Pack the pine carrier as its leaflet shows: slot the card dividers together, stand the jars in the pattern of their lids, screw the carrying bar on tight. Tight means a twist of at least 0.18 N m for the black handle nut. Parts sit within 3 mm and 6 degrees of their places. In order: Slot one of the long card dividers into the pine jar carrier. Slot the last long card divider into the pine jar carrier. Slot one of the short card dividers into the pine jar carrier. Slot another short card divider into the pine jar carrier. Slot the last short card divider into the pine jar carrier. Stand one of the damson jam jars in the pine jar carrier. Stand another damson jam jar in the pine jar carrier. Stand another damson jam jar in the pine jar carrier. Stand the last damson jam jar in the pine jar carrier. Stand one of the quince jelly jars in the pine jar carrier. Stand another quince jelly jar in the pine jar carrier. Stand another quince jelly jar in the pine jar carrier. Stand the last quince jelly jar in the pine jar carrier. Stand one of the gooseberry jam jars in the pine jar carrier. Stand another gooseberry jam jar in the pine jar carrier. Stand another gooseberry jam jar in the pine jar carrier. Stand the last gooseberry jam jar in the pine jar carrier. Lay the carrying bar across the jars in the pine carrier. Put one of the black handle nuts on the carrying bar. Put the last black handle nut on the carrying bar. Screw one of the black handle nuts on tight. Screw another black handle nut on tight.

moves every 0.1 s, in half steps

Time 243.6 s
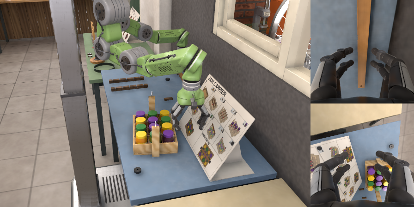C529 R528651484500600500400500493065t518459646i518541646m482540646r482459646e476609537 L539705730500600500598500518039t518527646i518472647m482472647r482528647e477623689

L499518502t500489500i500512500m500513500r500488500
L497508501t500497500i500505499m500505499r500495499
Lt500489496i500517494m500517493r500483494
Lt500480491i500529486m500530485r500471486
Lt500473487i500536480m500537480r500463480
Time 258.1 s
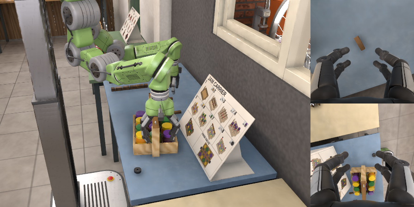C529 R501651466500600500400500493065t518459646i518541646m482540646r482459646e449609520 L520693644500600500528500596061t519538647i518461647m482462646r482538646e443635641

hold
L499498502
B500504500
B499515500
B499531501
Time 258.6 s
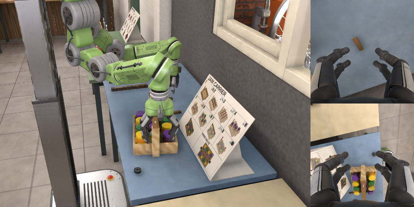C529 R500652469500600501400500493065t518459646i518541646m482540646r482459646e448609522 L520693646499600501528499596061t519538647i518461647m482462646r482538646e443635643

B499544501
B499552502
B499553502
B500549501
B500538501
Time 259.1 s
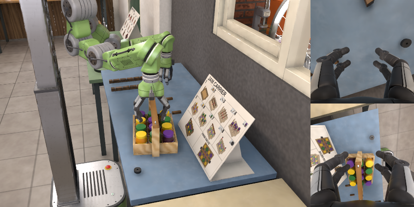C529 R493650499500600499400500493065t518459646i518541646m482540646r482459646e442609548 L512693676500600500528500596061t519538647i518461647m482462646r482538646e435635669

B500523501
hold
hold
hold
hold
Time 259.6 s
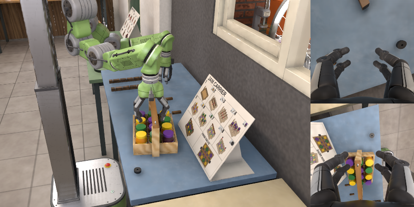C529 R493652499500600500400500493065t518459646i518541646m482540646r482459646e441609553 L511693676500600501528499596061t519538647i518461647m482462646r482538646e434635674

hold
hold
hold
hold
hold
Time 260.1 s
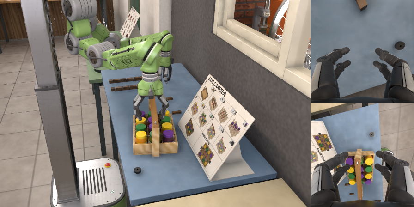C529 R493651501500600500400500493065t518459646i518541646m482540646r482459646e441609553 L511693678500600500528500596061t519538647i518461647m482462646r482538646e434635674

hold
L505498525
L513498555
L518498580
L523500592
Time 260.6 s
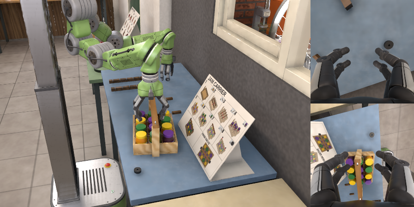C529 R493651500500600500400500493065t518459646i518541646m482540646r482459646e441609553 L515693690500600500528500596061t519538647i518461647m482462646r482538646e438633678

L523502592
L523502583
L515508563501500498500
L510516543
L504526524
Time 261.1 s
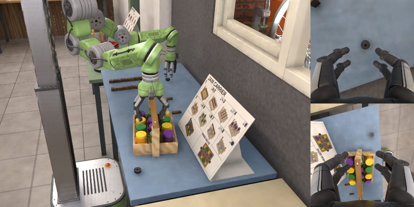C529 R493651500500600500400500493065t518459646i518541646m482540646r482459646e441609553 L520696707500600500528500596061t519538647i518461647m482462646r482538646e445627687

L501530512
L497522505
hold
hold
hold
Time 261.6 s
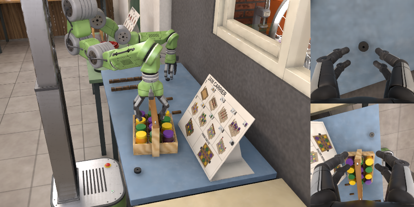C529 R493651500500600500400500493065t518459646i518541646m482540646r482459646e441609553 L520700708500600500528500596061t519538647i518461647m482462646r482538646e446627688

L498514504t500494500i500506500m500506501r500495501
L497528505t500489500i500511500m500511501r500489501
L497532505t500488499i500512499m500512500r500488500
L498526504t500488500i500513500m500513500r500488500
L497518501t500488500i500513500m500513500r500488500
